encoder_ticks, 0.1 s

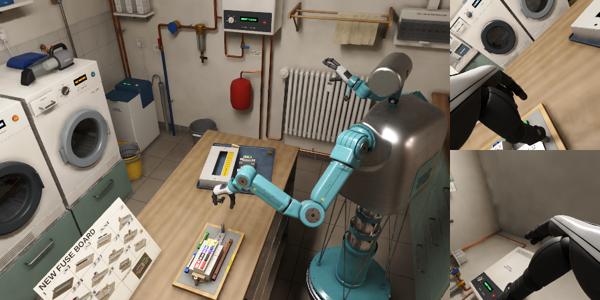R joints 38 61 -35 135 -29 -50 63, 529 -257 1294, 97 -12 -22, 25 32 91, 96, tips 15 -12 123, 21 106 124, 4 106 125. L joints -6 43 44 100 39 -81 6, 350 631 996, 0 -1 -100, -85 -53 0, 36, tips 16 -11 124, 15 -81 125, 6 -43 73. Torso joints 387. Base. Camera -467 1245 2014, 64 -50 -58, -63 -78 -3
2478,2745,1653,3588,1718,1482,2763,96,15,-12,123,21,106,124,4,106,125,1984,2539,2548,3185,2492,1125,2115,36,16,-11,124,15,-81,125,6,-43,73,387,0,0,2048

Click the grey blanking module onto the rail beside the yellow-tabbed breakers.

2477,2746,1653,3588,1717,1483,2765,96,15,-12,123,21,106,124,4,106,125,2037,2521,2442,3253,2423,1092,2228,36,16,-11,124,15,-82,125,6,-43,74,387,0,0,2048
